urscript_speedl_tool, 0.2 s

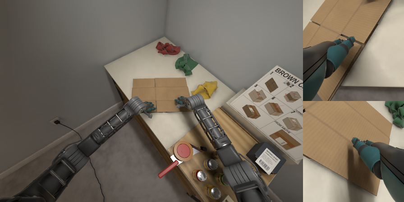R 212 775 340, 0 96 -28, 0 28 96, 32, tips 56 104 74, 27 144 96, 4 157 97, -18 144 99. L -42 764 295, -13 95 -27, -42 -30 -86, 31, tips 55 -104 74, 27 -144 96, 6 -156 99, -17 -145 97. Base. Head 10 62. Camera 1599, 0 88 47, 100 0 0

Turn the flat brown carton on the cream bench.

speedl(in_tool([0.040, -0.118, 0.034, 0.06, -0.03, -0.08]), a=5) # right
rq_move(211) # right
set_thumb([0.000, 0.000, 0.000]) # right
set_index([0.000, 0.000, 0.000]) # right
set_middle([0.005, -0.011, 0.010]) # right
set_ring([0.000, 0.005, -0.004]) # right
speedl(in_tool([-0.039, 0.050, 0.021, -0.01, 0.02, -0.07]), a=5) # left
rq_move(214) # left
set_thumb([0.000, 0.000, 0.000]) # left
set_index([0.000, 0.000, 0.000]) # left
set_middle([-0.001, 0.004, 0.005]) # left
set_ring([0.000, 0.000, 0.000]) # left
set_base([0.000, 0.000, 0.00])
set_head([0.00, 0.00])
